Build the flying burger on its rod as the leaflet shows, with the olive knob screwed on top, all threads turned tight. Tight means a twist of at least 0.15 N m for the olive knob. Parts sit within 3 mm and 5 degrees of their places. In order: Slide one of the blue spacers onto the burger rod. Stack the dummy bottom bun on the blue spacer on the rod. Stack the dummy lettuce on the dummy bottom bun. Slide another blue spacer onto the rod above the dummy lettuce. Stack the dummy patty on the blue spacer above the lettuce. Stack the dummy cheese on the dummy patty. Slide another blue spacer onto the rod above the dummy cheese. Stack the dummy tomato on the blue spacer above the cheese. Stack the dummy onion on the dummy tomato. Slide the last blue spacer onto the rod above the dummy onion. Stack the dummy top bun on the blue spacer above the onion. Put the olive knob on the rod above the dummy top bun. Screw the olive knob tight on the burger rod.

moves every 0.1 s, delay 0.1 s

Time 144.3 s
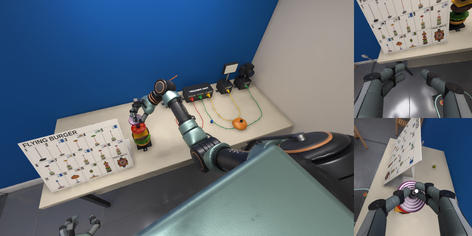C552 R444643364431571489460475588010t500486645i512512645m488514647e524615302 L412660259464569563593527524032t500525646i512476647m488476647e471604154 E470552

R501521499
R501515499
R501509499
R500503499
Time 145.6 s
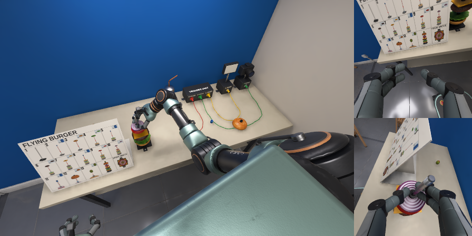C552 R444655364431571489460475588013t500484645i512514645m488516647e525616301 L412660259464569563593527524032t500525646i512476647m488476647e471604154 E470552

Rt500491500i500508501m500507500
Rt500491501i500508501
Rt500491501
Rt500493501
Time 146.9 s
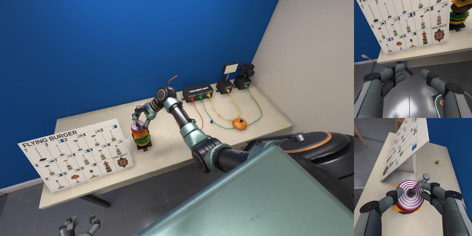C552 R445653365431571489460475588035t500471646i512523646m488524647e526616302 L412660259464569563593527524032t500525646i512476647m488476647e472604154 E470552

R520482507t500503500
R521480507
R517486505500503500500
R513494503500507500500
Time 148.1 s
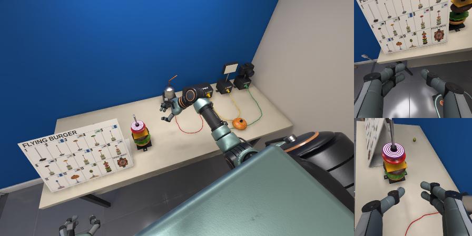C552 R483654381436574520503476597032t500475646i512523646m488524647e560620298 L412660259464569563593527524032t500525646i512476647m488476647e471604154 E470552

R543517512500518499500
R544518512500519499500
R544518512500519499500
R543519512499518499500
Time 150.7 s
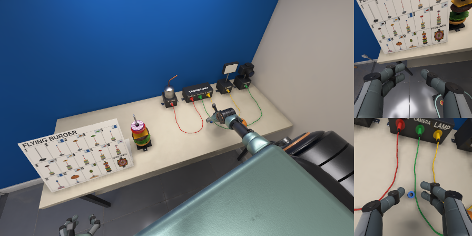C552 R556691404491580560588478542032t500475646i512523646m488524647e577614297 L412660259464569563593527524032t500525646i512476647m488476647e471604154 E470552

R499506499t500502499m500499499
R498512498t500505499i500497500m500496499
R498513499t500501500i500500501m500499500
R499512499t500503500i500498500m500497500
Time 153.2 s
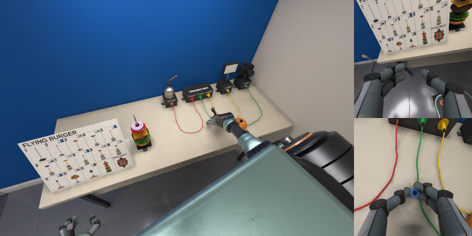C552 R556699404491580560588478542008t500487645i512509646m488515647e572616300 L412660259464569563593527524032t500525646i512476647m488476647e471604154 E470552

R496485497500496500500
R486482493500491500500
R475478489500487500500
R465474486500485500500
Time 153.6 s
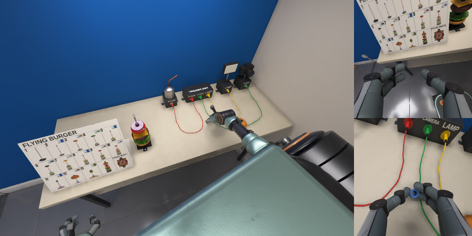C552 R551691402484580558582478553008t500487645i512509646m488515647e578615296 L412660259464569563593527524032t500525646i512476647m488476647e471604154 E470552

R460471484500485500500
R458470483500485500500
R458470484500484500500
R459471485500484500500
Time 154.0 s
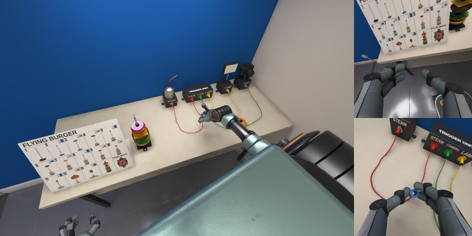C552 R535680396473580554570478568008t500487645i512509646m488515647e580615293 L412660259464569563593527524032t500525646i512476647m488476647e471604154 E470552

R458470485500484501500
R458470485500483501500
R459471486500483500500
R458470485500482500500
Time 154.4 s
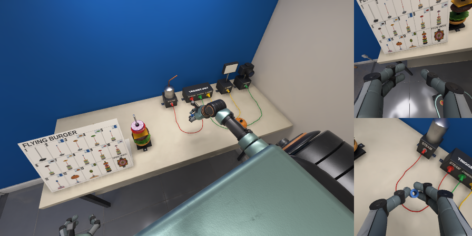C552 R517667389461580546551478583008t500487645i512509646m488515647e578616292 L412660259464569563593527524032t500525646i512476647m488476647e471604154 E470552

R458470485500482500500
R459471486500482500500
R458471486499482500500
R458472486499482500500
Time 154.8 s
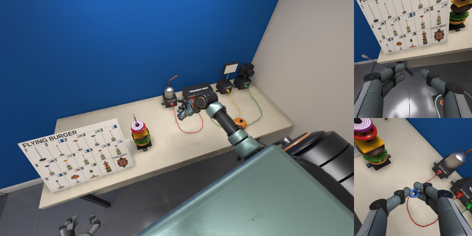C552 R499655383450580534527477594008t500487645i512509646m488515647e570619295 L412660259464569563593527524032t500525646i512476647m488476647e471604154 E470552

R458472486500482501500
R458472486500482501500
R456472486500481500500
R457474486500482500500
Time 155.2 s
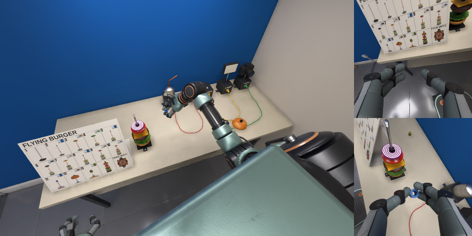C552 R480643377443580519501478598008t500487645i512509646m488515647e555620300 L412660259464569563593527524032t500525646i512476647m488476647e471604154 E470552

R456474485500483500500
R455476484500484500500
R455478484500484500500
R458483484499485500500
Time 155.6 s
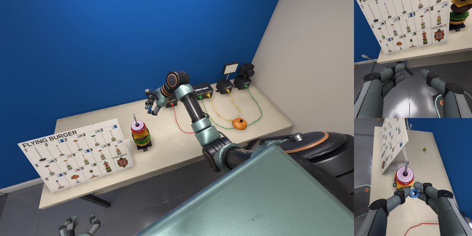C552 R460633370440580504476478595008t500487645i512509646m488515647e535617304 L412660259464569563593527524032t500525646i512476647m488476647e471604154 E470552

R461488485500486500500
R469494488500489500500
R479499492500492500500
R492500496
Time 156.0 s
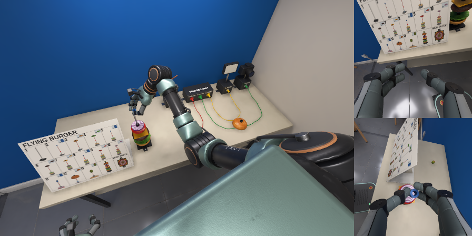C552 R445629364441580492459478588008t500487645i512509646m488515647e519611305 L412660259464569563593527524032t500525646i512476647m488476647e472604154 E470552

hold
hold
hold
hold
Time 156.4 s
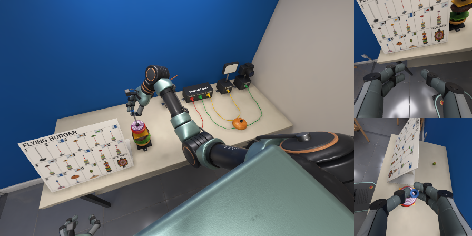C552 R444629364441580491457478588008t500487645i512509646m488515647e517611305 L412660259464569563593527524032t500525646i512476647m488476647e471604154 E470552

hold
R501500500t500503499m500493497
hold
hold
hold
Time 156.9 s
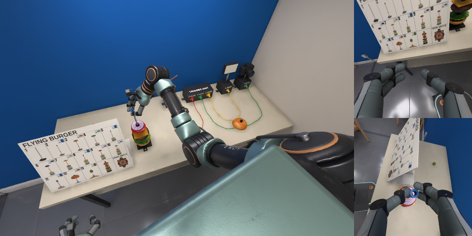C552 R444630364441580491457478588008t500487645i512509646m488515647e517611305 L412660259464569563593527524032t500525646i512476647m488476647e472604154 E470552

R501502499
R502505499
R502506499
R501505499
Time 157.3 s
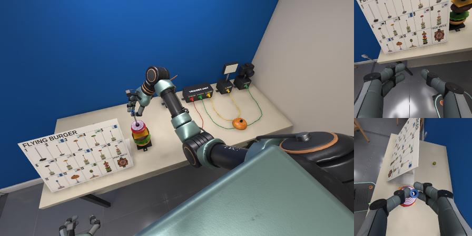C552 R444631364441580491457478588008t500487645i512509646m488515646e518611305 L412660259464569563593527524032t500525646i512476647m488476647e472604154 E470552

R500504499
R500504499
R501502499
hold
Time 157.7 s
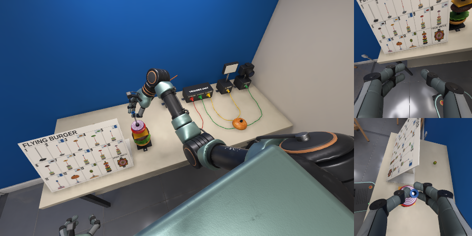C552 R444633364441580491457478588008t500487645i512509646m488515646e518611305 L412660259464569563593527524032t500525646i512476647m488476647e472604154 E470552

R501499499
hold
R501500499
R501507499
R501516499
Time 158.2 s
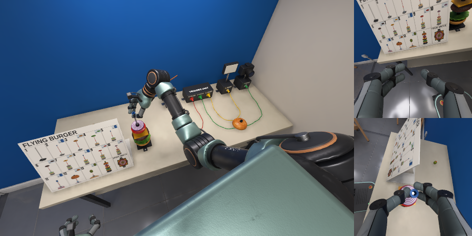C552 R444634364441580491457478588008t500487645i512509646m488515646e518612304 L412660259464569563593527524032t500525646i512476647m488476647e472604154 E470552

R501521499
R501524499
R501525499
R501524499
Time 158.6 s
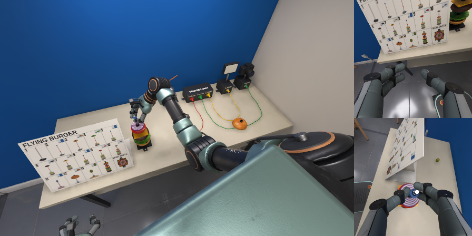C552 R444644364441580491457478588008t500487645i512509646m488515646e519613303 L412660259464569563593527524032t500525646i512476647m488476647e472604154 E470552

R500519499
R501512499
R501505499
hold
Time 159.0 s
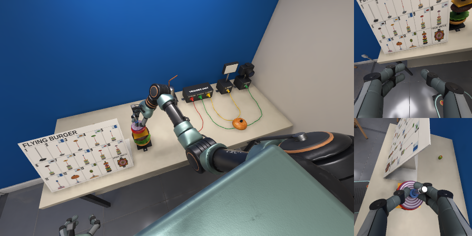C552 R444651364441580491457478588008t500487645i512509646m488515646e520614302 L412660259464569563593527524032t500525646i512476647m488476647e472604154 E470552

hold
Rt500503499m500495499
Rt500501500m500498500
Rt500499500i500501500m500501500
Rt500498500i500503500m500502500
